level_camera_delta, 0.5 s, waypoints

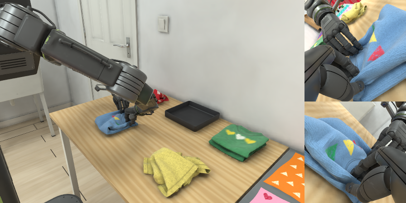R -112 532 905, -14 98 16, -63 -21 75, 1, tips 14 35 103, 18 48 106, 3 48 105, -11 42 103, -23 43 92. L -169 519 1009, 13 98 -16, -61 21 76, 0, tips 14 -36 102, 18 -49 105, 3 -48 105, -11 -45 102, -23 -47 92. Base. Camera 1311, 0 42 91, 100 1 0

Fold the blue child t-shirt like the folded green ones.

R500501500500500500499t501517493i499487494m501495498r500500500l500501500 L497502501500504500521t499512502i500494500m500493500r500490500l500489500 B500500500
